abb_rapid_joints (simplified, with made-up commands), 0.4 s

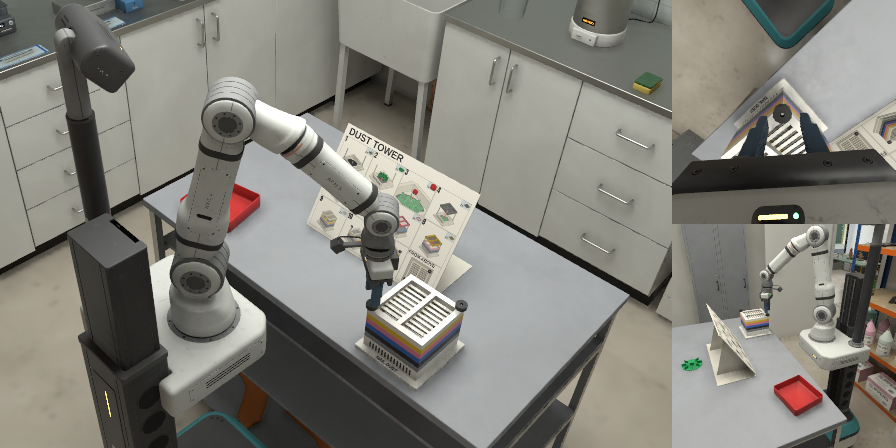R joints 48 6 127 0 47 167, 312 -280 1029, 1 0 -100, 58 81 0, 40. Torso joints 512. Base. Camera -685 -1037 2283, 57 50 -65, 70 -72 6
MoveAbsJ [48.0,5.8,127.1,0.2,46.7,167.4], v10, fine, tool0;
g_MoveTo 40.1;
Set_torso [512.4];
Set_base [0.0,0.0,0.0];

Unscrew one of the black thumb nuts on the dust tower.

MoveAbsJ [48.2,8.1,128.3,0.2,43.1,167.2], v60, fine, tool0;
Set_base [0.2,0.0,0.0];
